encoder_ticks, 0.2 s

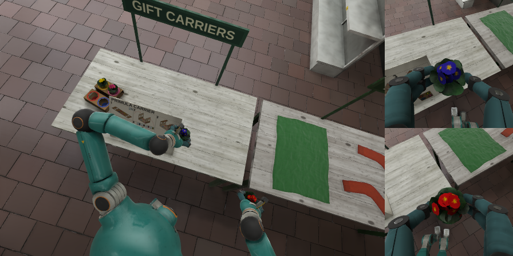R joints 151 85 -100 124 -81 77 -21, 459 -207 375, 54 1 -84, -1 -100 -2, 51, tips 0 -35 145, 12 33 146, -12 34 146. L joints 143 87 -91 129 -90 79 -16, 463 211 377, 64 0 -77, 1 -100 1, 52, tips 0 35 145, 12 -35 147, -12 -34 147. Torso joints 446. Base. Camera 196 44 1240, 35 17 -92, 68 -72 12
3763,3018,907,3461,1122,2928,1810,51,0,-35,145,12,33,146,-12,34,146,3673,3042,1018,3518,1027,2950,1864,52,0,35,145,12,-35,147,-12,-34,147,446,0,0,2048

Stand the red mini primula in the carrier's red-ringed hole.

3763,3018,908,3461,1123,2929,1810,36,0,-26,143,12,26,145,-12,26,145,3673,3043,1018,3518,1027,2950,1864,37,0,25,143,12,-27,146,-12,-28,146,446,-35,31,2039
